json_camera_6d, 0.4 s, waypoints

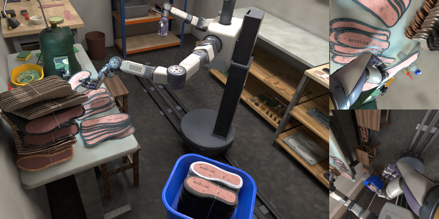R -28 -594 1904, -3 64 -77, -20 75 63, 47, tips 15 16 125, 21 78 126, 4 78 125, -13 78 121, -28 80 109. L -443 -145 1339, -99 -2 -11, 7 -84 -54, 0, tips 15 -39 124, 20 -54 126, 4 -52 125, -13 -49 121, -28 -50 109. Base. Camera 1706, 6 -76 -65
{"right": {"position": [-0.028, -0.594, 1.904], "rotation": [-0.980, -0.168, -0.106, -0.196, 0.751, 0.630], "gripper": 0.047, "thumb": [0.015, 0.016, 0.125], "index": [0.021, 0.078, 0.126], "middle": [0.004, 0.078, 0.125], "ring": [-0.013, 0.078, 0.121], "little": [-0.028, 0.080, 0.109]}, "left": {"position": [-0.443, -0.145, 1.339], "rotation": [0.081, 0.543, -0.836, 0.073, -0.840, -0.538], "gripper": 0.000, "thumb": [0.015, -0.039, 0.124], "index": [0.020, -0.054, 0.126], "middle": [0.004, -0.052, 0.125], "ring": [-0.013, -0.049, 0.121], "little": [-0.028, -0.050, 0.109]}, "base": [0.000, 0.000, 0.000]}

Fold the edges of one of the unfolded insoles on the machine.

{"right": {"position": [-0.028, -0.594, 1.904], "rotation": [-0.980, -0.168, -0.106, -0.196, 0.751, 0.630], "gripper": 0.047, "thumb": [0.015, 0.016, 0.124], "index": [0.021, 0.078, 0.126], "middle": [0.005, 0.078, 0.125], "ring": [-0.013, 0.078, 0.122], "little": [-0.028, 0.080, 0.109]}, "left": {"position": [-0.457, -0.134, 1.325], "rotation": [0.151, 0.543, -0.826, 0.056, -0.839, -0.541], "gripper": 0.000, "thumb": [0.015, -0.050, 0.121], "index": [0.020, -0.045, 0.123], "middle": [0.004, -0.051, 0.124], "ring": [-0.012, -0.047, 0.121], "little": [-0.028, -0.050, 0.109]}, "base": [0.000, 0.000, 0.000]}
